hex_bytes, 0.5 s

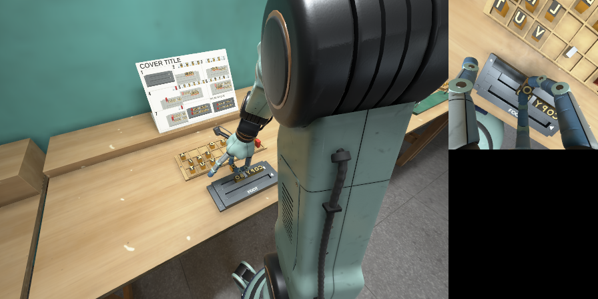R 27 504 441, -23 97 5, 83 17 53, 67, tips 0 -87 145, 17 8 147, -16 9 147. Base. Camera 577, 0 69 72, 100 0 0

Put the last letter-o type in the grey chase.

6AD7208487F785081BA26800800800800800800800800800800800800
